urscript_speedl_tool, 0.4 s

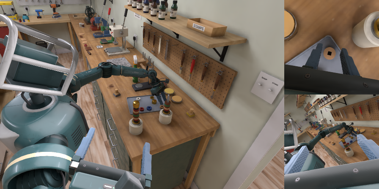R -40 290 224, 7 7 100, 96 26 -9, 110. L 169 714 909, 43 85 -30, -57 0 -82, 41. Base. Camera 778, 2 59 81, 100 -3 0

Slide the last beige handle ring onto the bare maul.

speedl(in_tool([0.000, 0.000, 0.000, 0.00, 0.00, 0.00]), a=5) # right
rq_move(0) # right
speedl(in_tool([-0.053, -0.006, 0.071, 0.00, 0.00, 0.00]), a=5) # left
rq_move(160) # left
set_base([0.000, 0.000, 0.000])
